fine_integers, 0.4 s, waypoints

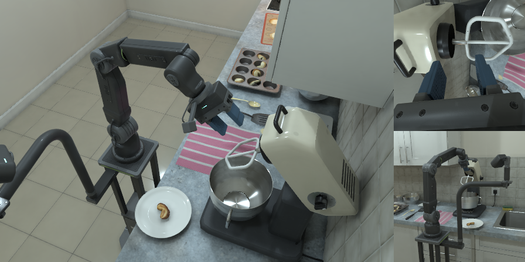R 436 -107 444, 73 3 -68, -67 -14 -73, 47. Camera 551 -638 996, -25 63 -73, 93 36 0
43559,-10662,44415,-18695,16101,-7922,4697

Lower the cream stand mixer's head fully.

50410,-9247,50709,-16806,16371,-8512,4697
